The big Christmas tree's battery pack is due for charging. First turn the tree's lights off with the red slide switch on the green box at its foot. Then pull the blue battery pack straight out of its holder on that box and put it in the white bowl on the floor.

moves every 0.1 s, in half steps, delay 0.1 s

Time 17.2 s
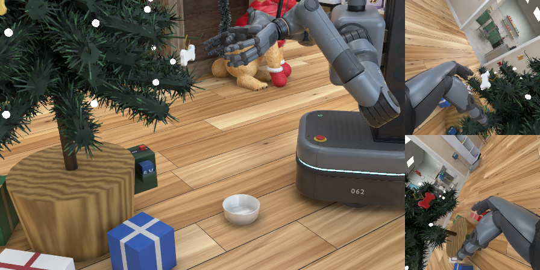C524 R511610720441513420425528560096t517487622i529606624m506607625r482607621e621625799 L518576582402512518513465593096t517513622i529394623m506393625r482393621e620621558

hold
Lm500502500
Lm500519499r501511502
Lm500544486r504542495
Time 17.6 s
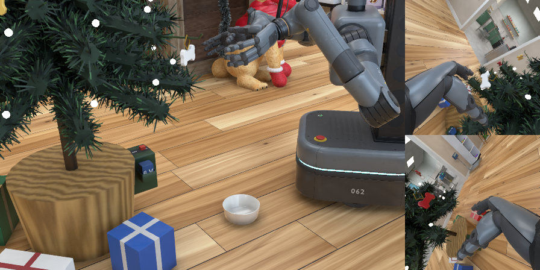C524 R511610720441513420425528560096t517487622i529606624m506607625r482607621e621625799 L518576582402512518513465593096t517513622i529394624m506394625r482393621e620621558

Li500501500m500556464r505564468
Lm500544457r504554450
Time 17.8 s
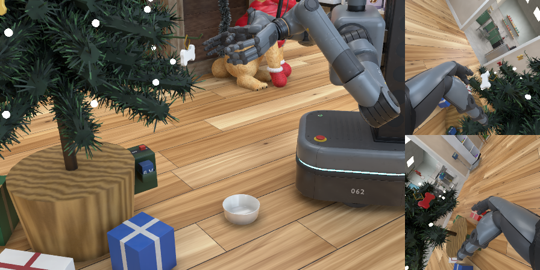C524 R511610720441513420425528560096t517487622i529606624m506607625r482607621e621625799 L518576582402512518513465593087t517513622i529394624m506425618r484420621e620621558

Lm500520467r501527455
hold
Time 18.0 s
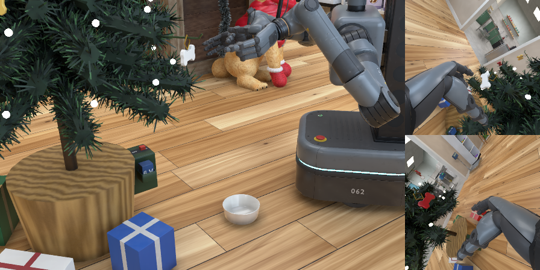C524 R511610720441513420425528560096t517487622i529606624m506607625r482607621e621625799 L518576582402512518513465593072t517513622i529395624m506454587r487459584e620621558

Lm500502493r500501492
Lm500501496r500499495
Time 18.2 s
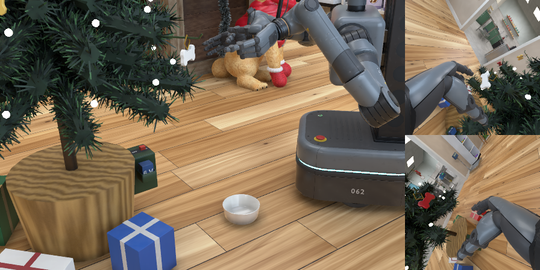C524 R511610720441513420425528560096t517487622i529606624m506607625r482607621e621625799 L518576582402512518513465593071t517513622i529395624m506456579r487461571e620621558

R500504500 L500504500m500500497r500499496
R500518500e500518500 L500518500e500518500
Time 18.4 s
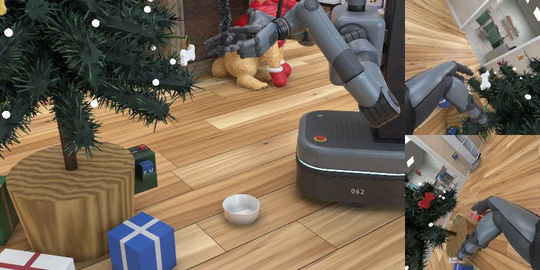C524 R511610720441513420425528560096t517487622i529606624m506607625r482607621e621625799 L518577582402512518513465593071t517513622i529395624m506457576r487461569e620621558

R500536500e500536500 L500534500e500536500
R500548500e503546499 L500548500e502546501
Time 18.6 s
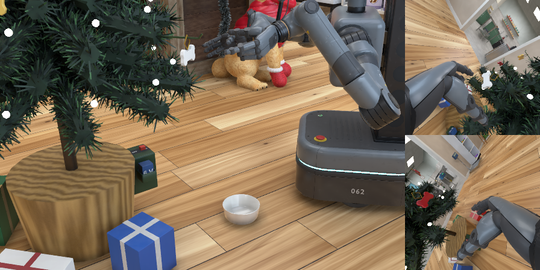C524 R511613720441513420425528560096t517487622i529606624m506607625r482607621e621626799 L518579582402512518513465593071t517513622i529395624m506456575r487460567e620623558

R500550500e503546499 L500550500e505548503
R500546500e503542499 L500546500e503544502
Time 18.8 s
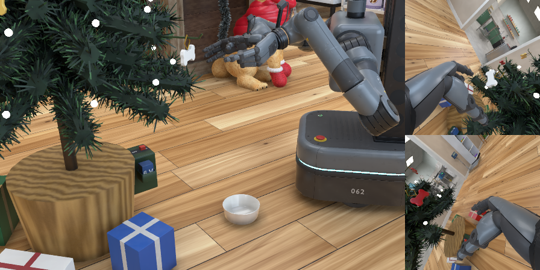C524 R511619720441513420425528560096t517487622i529606624m506607625r482607621e621631799 L518585582402512518513465593071t517513622i529395624m506456575r487460567e620628559

R500540500e500538500 L500540500e500538500
R500536500e500538500 L500538500e500538500
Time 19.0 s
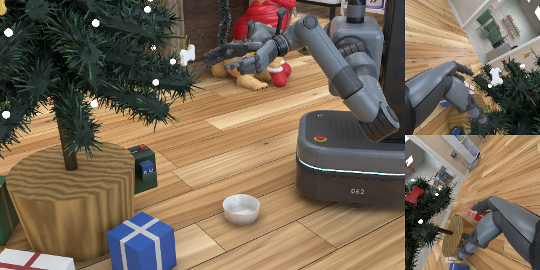C524 R511624720441513420425528560096t517487622i529606624m506607625r482607621e622636799 L518590582402512518513465593071t517513622i529395624m506456575r487460567e621633559

R500534500e500538500 L500534500e498536499
R500524500e495532501 L500524500e491528495
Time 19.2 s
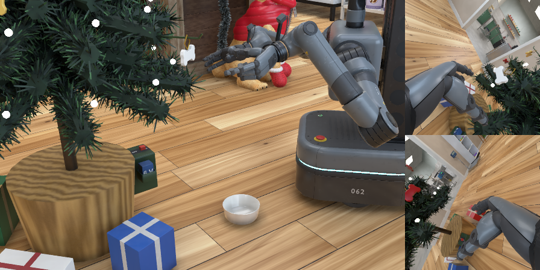C524 R511627720441513420425528560096t517487622i529606624m506607625r482607621e622640799 L518593582402512518513465593071t517513622i529395624m506456575r487460567e621637559

Le490514497
hold
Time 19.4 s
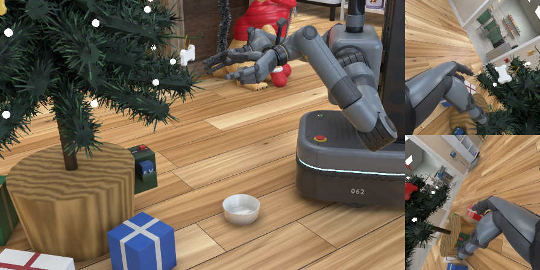C524 R511630720441513420425528560096t517487622i529606624m506607625r482607621e621644799 L518596582402512518513466593071t517513622i529395624m506456575r487460567e620641558

hold
hold
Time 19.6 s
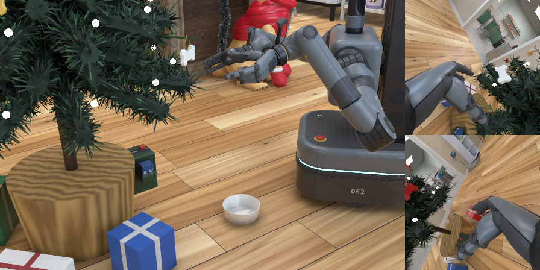C524 R511630720441513420425528560096t517487622i529606624m506607625r482607621e621644799 L518596582402512518513465593071t517513622i529395624m506456575r487460567e620641558

hold
hold
L496502507503502502500
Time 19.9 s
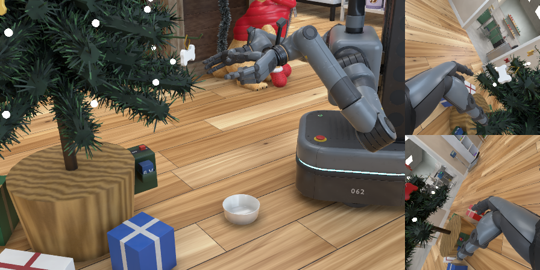C524 R511630720441513420425528560096t517487622i529606624m506607625r482607621e621644799 L518596582402512518513465593071t517513622i529395624m506456575r487460567e620641558

L489508519510508503500e499502502
L483514534519514504500e500504500
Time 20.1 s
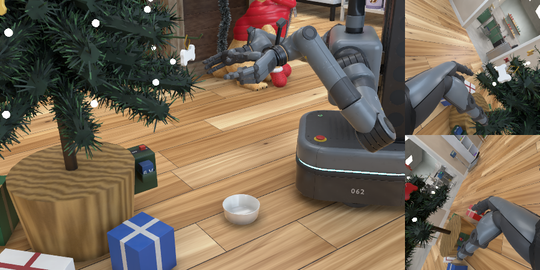C524 R511630720441513420425528560096t517487622i529606624m506607625r482607621e621644799 L517596584402510519515464592071t517513622i529395624m506456575r487460567e620641558

L477518549528520507500e495508504
L472522565537526508500e493514505
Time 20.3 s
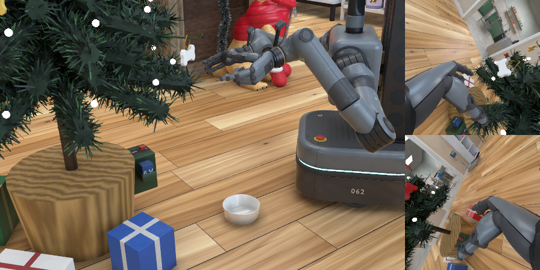C524 R511630720441513420425528560096t517487622i529606624m506607625r482607621e621644799 L515597587403508524519459589071t517513622i529395624m506456575r487460567e619641559

L471526578549530507500e492516507
L472526592561534507500e491518508
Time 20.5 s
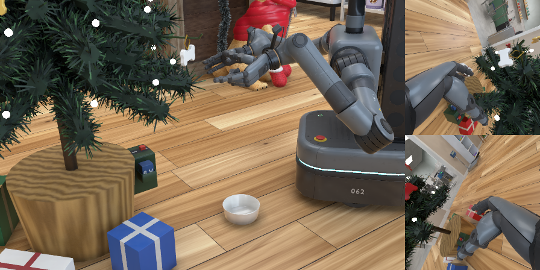C524 R511630720441513420425528560096t517487622i529606624m506607625r482607621e621644799 L512600596407499536530445578071t517513622i529395624m506456575r487460567e618643559

L475526603573536505500e488520509
L481524609587536501500e487522511
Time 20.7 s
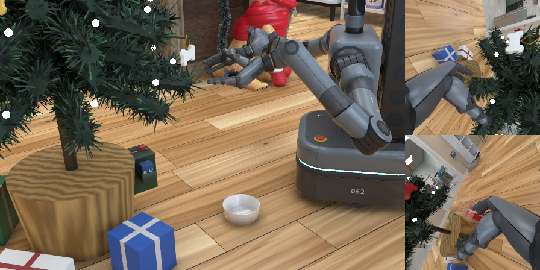C524 R511630720441513420425528560096t517487622i529606624m506607625r482607621e621644799 L509602604411490544538433564071t517513622i529395624m506456575r487460567e617644560

L490518610600538495500e488524514
L493500505502504501500t500497501i500502501
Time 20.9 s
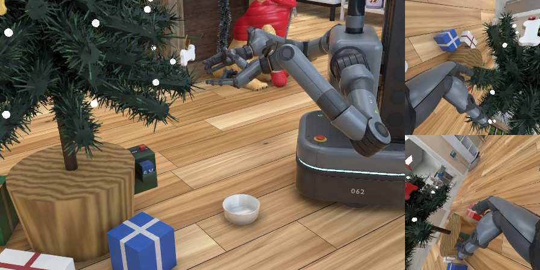C524 R511630720441513420425528560096t517487622i529606624m506607625r482607621e621644799 L508603611414481547543423547071t517513622i529395623m506456575r487460567e617646560

hold
Li500502501
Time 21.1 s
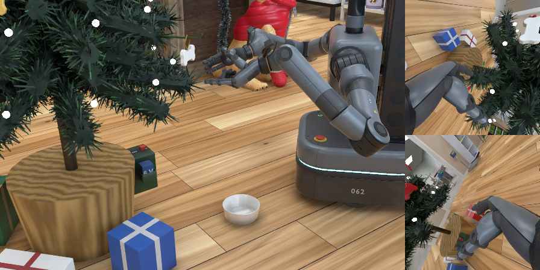C524 R511630720441513420425528560096t517487622i529606624m506607625r482607621e621644799 L508604612414480548544423546070t517512622i529395624m506456575r487460567e616646560

L500500500i500502501
hold
L505500503t500496501i499507501
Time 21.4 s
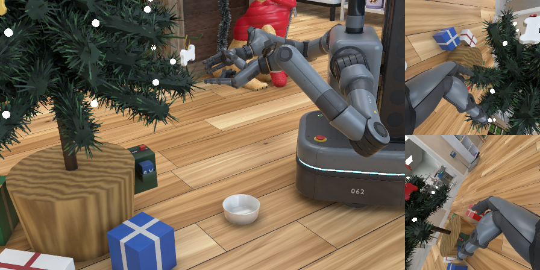C524 R511630720441513420425528560096t517487622i529606624m506607625r482607621e621644799 L508604612415480548544423546068t517510623i529396624m506456575r487460567e616646561

L520500509t500490501i499512501
L529502517505502499500t500488501i499512500
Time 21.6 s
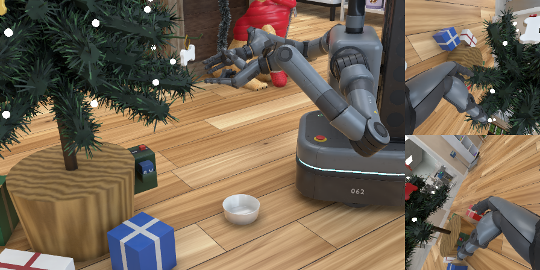C524 R511630720441513420425528560096t517487622i529606624m506607625r482607621e621644799 L508604612415480548544423546066t517509623i529399625m506456575r487460567e616646561

L526504527514506496500t500488500i499509499
L520506534524510495500t500491499i499509499
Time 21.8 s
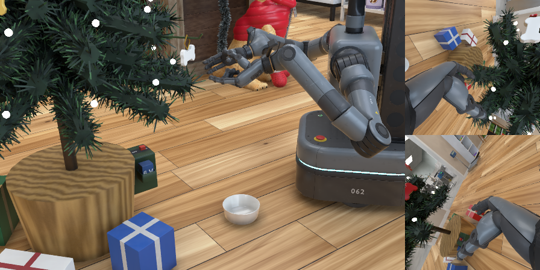C524 R511630720441513420425528560096t517487622i529606624m506607625r482607621e621644799 L511604614415480548544422545053t517501624i528408626m506456575r487460567e618647561

L512506539528512495500t500496500i500504500
L508508542531512495500t500496500i500504500
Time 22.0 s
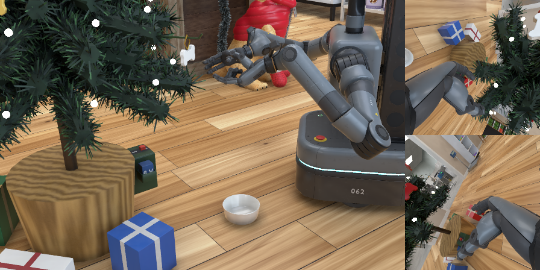C524 R511630720441513420425528560096t517487622i529606624m506607625r482607621e621644799 L514604617416477549544418536044t517495624i527413625m506456575r487460567e618649562

L507508541532512493500t500494500i500506500m500500499r500500499
L507506541532514493500t500501500i500501500r500499500
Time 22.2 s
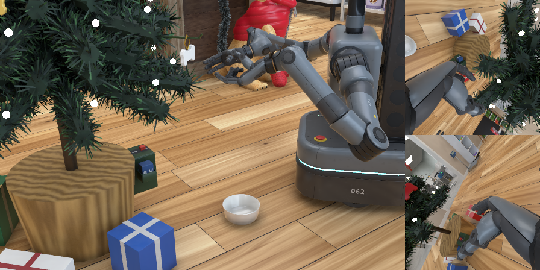C524 R511630720441513420425528560096t517487622i529606624m506607625r482607621e621644799 L515605622418473550544413525042t517493624i527415625m506456575r487460567e617652564

L507508541531514495500t499500500i500502500
L506510542531514495500t499500500i500498500
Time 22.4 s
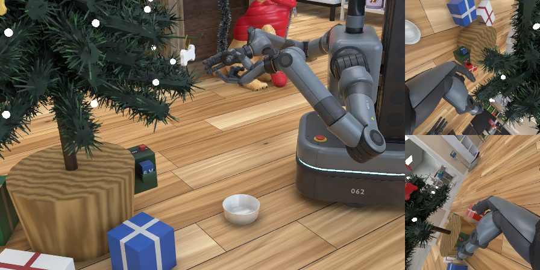C524 R511630720441513420425528560096t517487622i529606624m506607625r482607621e621644799 L515606626420469551542410512037t517490624i527419625m506456575r487460566e615654565

L507508541531514495500m500500501
L507508541529512494500t500499500r500501500
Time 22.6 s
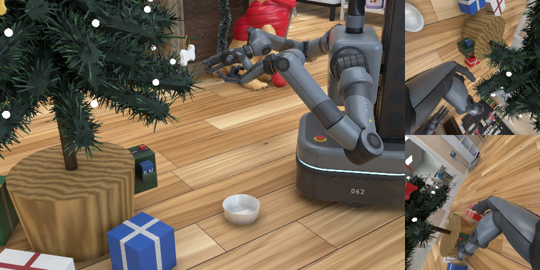C524 R511630720441513420425528560096t517487622i529606624m506607625r482607621e621644799 L516606630421465551541409502039t517492624i527418625m506456574r487459567e615657567

L506508538529512494500
L506506534526512494500
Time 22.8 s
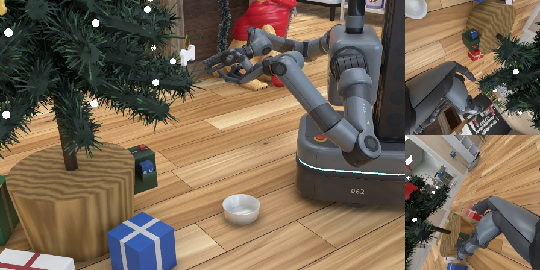C524 R511630720441513420425528560096t517487622i529606624m506607625r482607621e621644799 L517607636423461550538409487038t516491624i527417625m506456575r487459567e614660569

L504504525518508497500
L502504517511504497500
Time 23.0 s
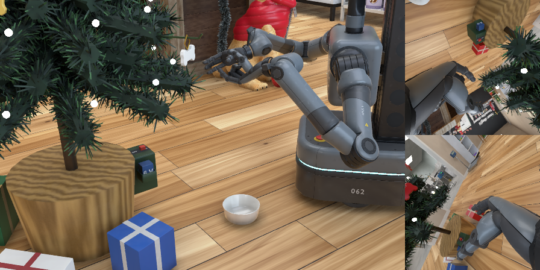C524 R511630720441513420425528560096t517487622i529606624m506607625r482607621e621644799 L517608639424458549536409478038t516491624i527417625m506456575r487460567e614663572

L502502508505502499500
L502500501502502501500
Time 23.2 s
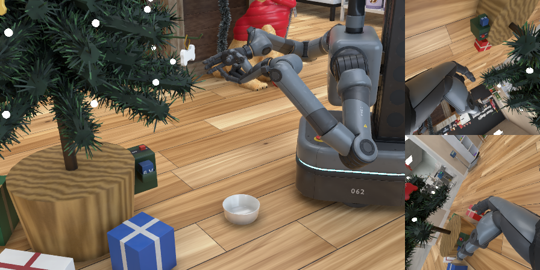C524 R511630720441513420425528560096t517487622i529606624m506607625r482607621e621644799 L518608641424456548534411471038t516491624i527417625m506456575r487460567e613664573

hold
hold
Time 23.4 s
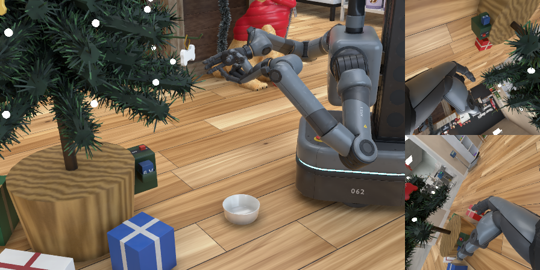C524 R511630720441513420425528560096t517487622i529606624m506607625r482607621e621644799 L518608642425455548534411470038t516491624i527417625m506456575r487460567e614664573

hold
L501500505505502499500e499496497
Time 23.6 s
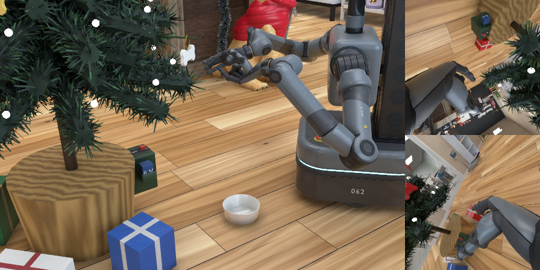C524 R511630720441513420425528560096t517487622i529606624m506607625r482607621e621644799 L518608642425455548534411470038t516491624i527417625m506456575r487460567e614664573

L503498515517506494500e500496496
R500500500 L504496525532510488500e501498498
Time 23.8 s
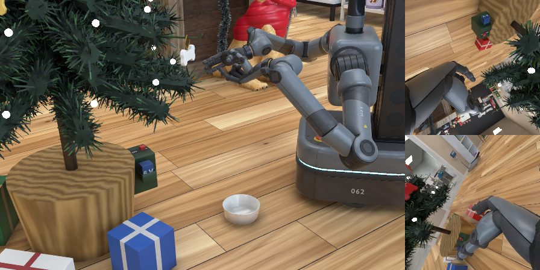C524 R511630720441513420425528560096t517487622i529606624m506607625r482607621e621644799 L518608642425455548534411469038t516491624i527417625m506456575r487460567e614664573

L507496532546512485500e504498500
L510498535560516477500e508498498
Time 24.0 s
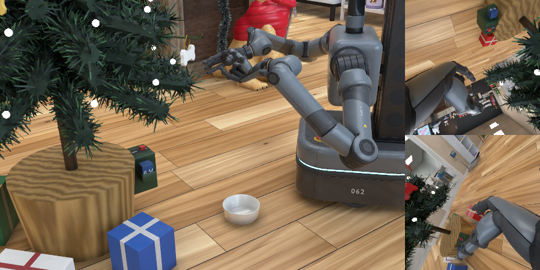C524 R511630720441513420425528560096t517487622i529606624m506607625r482607621e621644799 L518608645425452546529414457038t516491624i527417625m506456575r487460567e614664572

L510498538572518467500e508498498
L505498535583520460500e507498500
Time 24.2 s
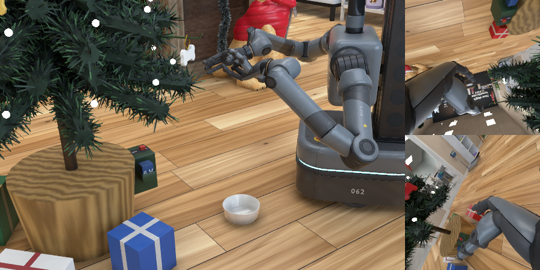C524 R511630720441513420425528560096t517487622i529606624m506607625r482607621e621644799 L519607648423449539519424438038t516491624i527417625m506456575r487460567e615663572

L502502529593520450500e508498498
L494510518601518440500e511500497
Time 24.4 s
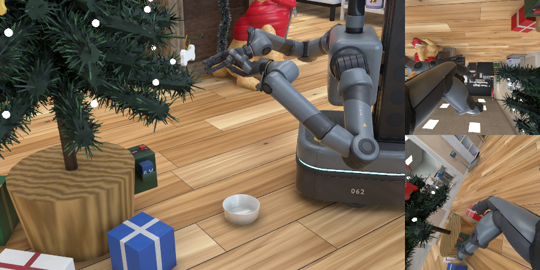C524 R511630720441513420425528560096t517487622i529606624m506607625r482607621e621644799 L520607652418450529504445417038t516491624i527417625m506456575r487460567e615663572

L486522508608516433500e512500500
L476538498612512426500e512500500
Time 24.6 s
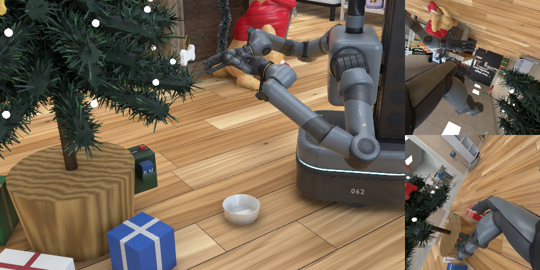C524 R511630720441513420425528560096t517487622i529606624m506607625r482607621e621644799 L519608654410461518489481402038t516491624i527417625m506456575r487460567e616663571

L468556488612506421500e513500501
L464576479611498419500e513502501
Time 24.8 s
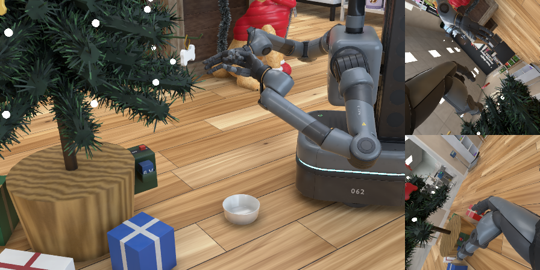C524 R511630720441513420425528560096t517487622i529606624m506607625r482607621e621644799 L516613654402482510485526405038t516491624i527417625m506456575r487460567e618662571

L465598473610492418500e515502502
L470618469601484420500e515498497
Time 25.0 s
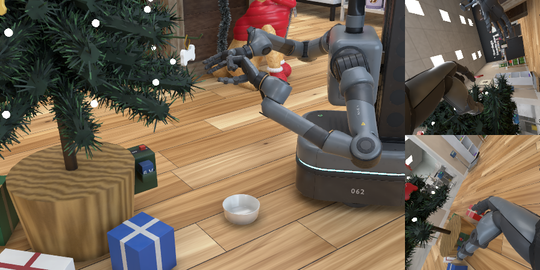C524 R511630720441513420425528560096t517487622i529606624m506607625r482607621e621644799 L512622652401509509499565424038t516491624i527417625m506456575r487460567e619662571

L480626466591476426500e514496496
L490634465581470431500e513496498
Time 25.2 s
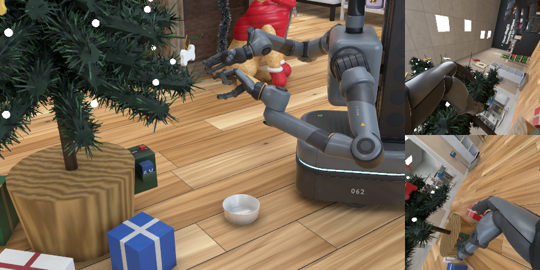C524 R511630720441513420425528560096t517487622i529606624m506607625r482607621e621644799 L509635648407535513526586455038t516491624i527417625m506456575r487460567e621662571

L503634467568466438500e511496497
L512624470557466445500e508494498
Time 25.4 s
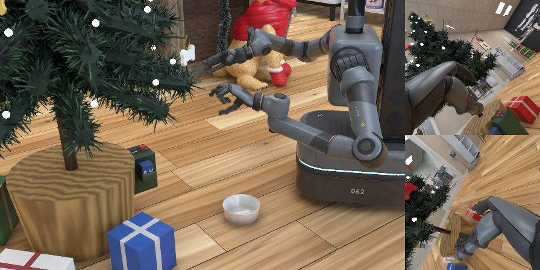C524 R511630720441513420425528560096t517487622i529606624m506607625r482607621e621644799 L508650645418554518552584486038t516491624i527417625m506456575r487460567e622662571

L519608474545468454500e506496497
L522586478532474465500e504496498
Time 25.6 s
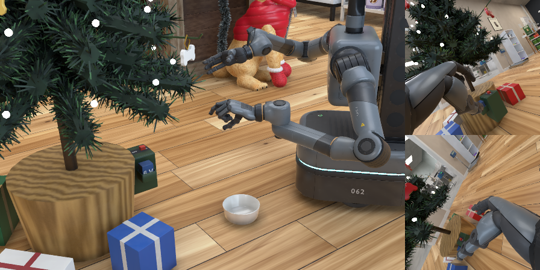C524 R511630720441513420425528560096t517487622i529606624m506607625r482607621e621644799 L510665642428566522569571512038t516491624i527417625m506456575r487460567e623661570

L518562485519480474500e504498498
L512536491512488484500e500498500
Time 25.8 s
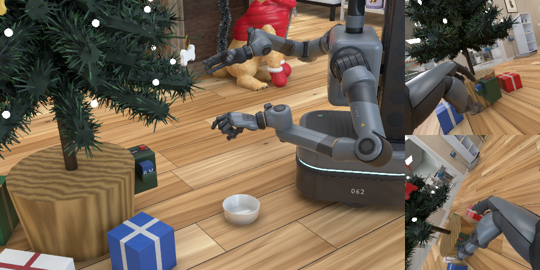C524 R511630720441513420425528560096t517487622i529606624m506607625r482607621e621644799 L512675640435572524576559528038t516491624i527417625m506456575r487460567e624661570

L506514497504494493500e498500499
hold
